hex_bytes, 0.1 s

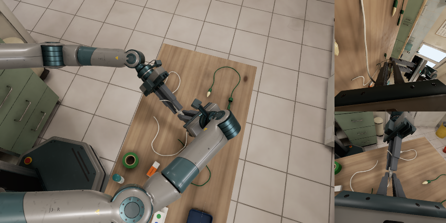R 60 847 333, -41 80 43, 73 1 68, 15. L 35 843 359, 65 28 -71, 55 -81 18, 17. Camera 1742, 0 92 38, 100 0 0

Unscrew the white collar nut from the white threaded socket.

800800800800800800FFF8068027FD8097FFA7DCA5
